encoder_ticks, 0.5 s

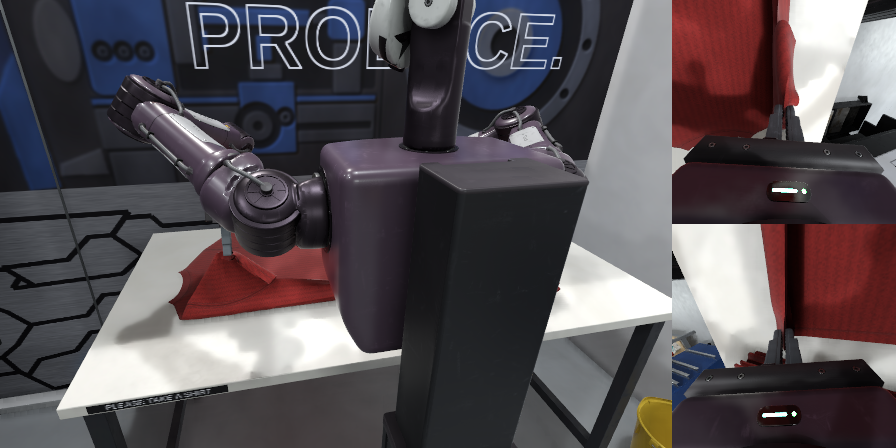R joints 104 30 -124 93 -74 30 -122, 425 -180 859, -37 0 -93, 93 0 -37, 4. L joints 125 41 -140 90 -84 39 33, 439 327 959, -37 0 -93, -93 -1 37, 5. Torso joints 700. Base. Camera -417 232 1400, 89 -19 -41, -21 -98 1
3231,2391,632,3102,1210,2385,656,4,3466,2512,454,3068,1088,2492,2420,5,700,0,0,2048

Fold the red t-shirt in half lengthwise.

3234,2360,609,3060,1211,2424,635,0,3443,2439,414,2980,1103,2551,2379,7,700,0,0,2048
